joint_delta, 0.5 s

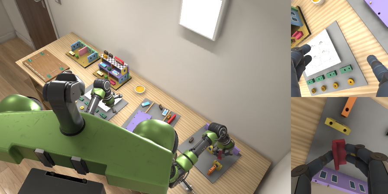R joints 36 15 84 -35 -78 -119, 460 -572 934, 0 0 -100, 11 99 0, 18, tips 0 -17 143, 12 18 146, -12 18 146. L joints -6 22 83 19 -110 31, 647 133 991, 49 -2 -87, -80 -42 -44, 110, tips 0 64 146, 12 -63 147, -12 -63 147. Torso joints 759. Base. Camera -282 -268 2233, 63 13 -76, 21 -98 1

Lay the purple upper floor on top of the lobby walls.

R432475589559513351485t500526487i500477490m500478491 L442470540367503315506t500503499i500497499m500497499
